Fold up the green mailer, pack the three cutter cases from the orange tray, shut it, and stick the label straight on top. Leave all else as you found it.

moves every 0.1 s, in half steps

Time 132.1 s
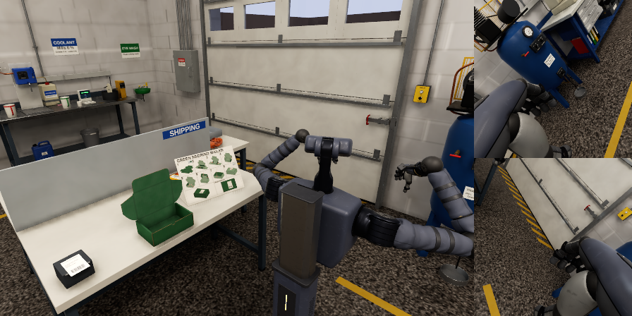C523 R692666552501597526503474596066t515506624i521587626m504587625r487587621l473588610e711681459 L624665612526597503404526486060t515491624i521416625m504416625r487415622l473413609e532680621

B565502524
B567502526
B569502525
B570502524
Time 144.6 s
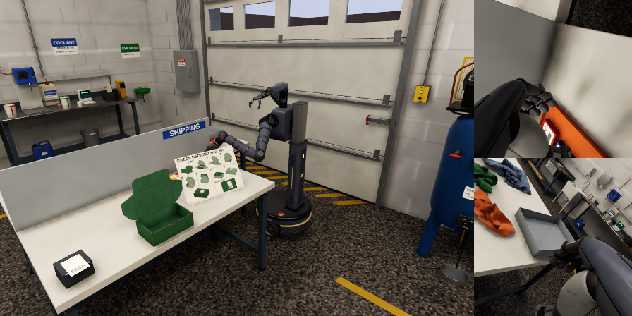C523 R539666966474597500403474497066t515506624i521587626m504587625r487587621l473588610e626681993 L444722767467585460550480416060t515491624i521416625m504416625r487415622l473413609e537713757

L446506440518482497500
L434508428520480495500
L434508428518478497500
L436504430518478497500
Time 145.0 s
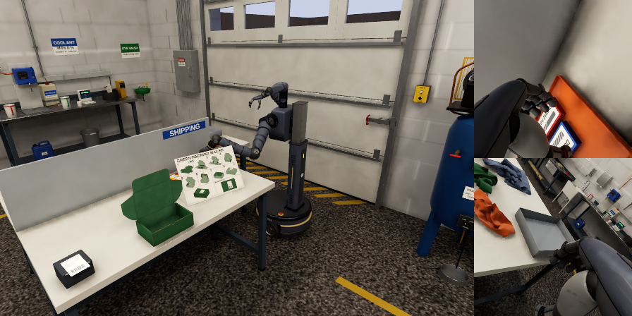C523 R538666966474597500404474497066t515506624i521587626m504587625r487587621l473588610e626681993 L432724753475591468562490422060t515491624i521416625m504416625r487415622l473413609e527707757

L436504432518478497500
L436504432518480497500
L440506436518482497500
L463502458510486501500
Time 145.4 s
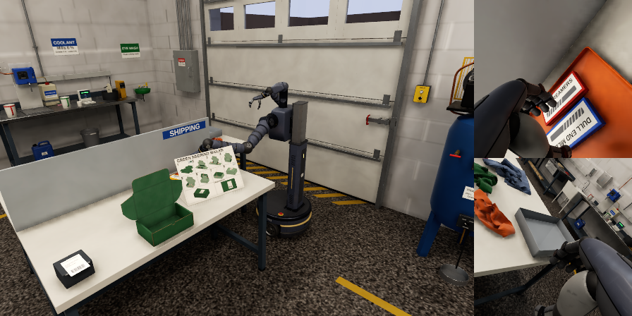C523 R539666966474597500404474497066t515506624i521587626m504587625r487587621l473588610e626681993 L418725738482596479573499431060t515491624i521416625m504416625r487415622l473413609e513695759

L487498483502494502500
hold
hold
hold
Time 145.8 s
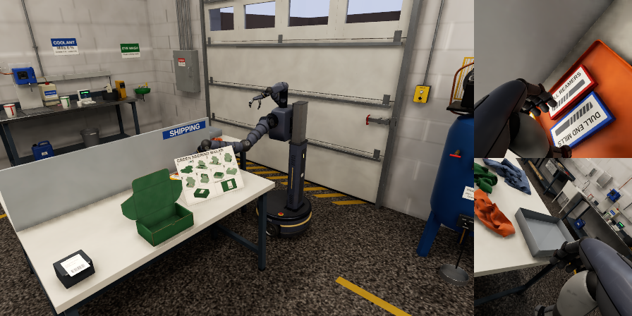C523 R539666966474597500404474497066t515506624i521587626m504587625r487587621l473588610e626681993 L417725736481596479575500433060t515491624i521416625m504416625r487415622l473413609e511693759

L500502500
L502510502
L502530504
L502544504
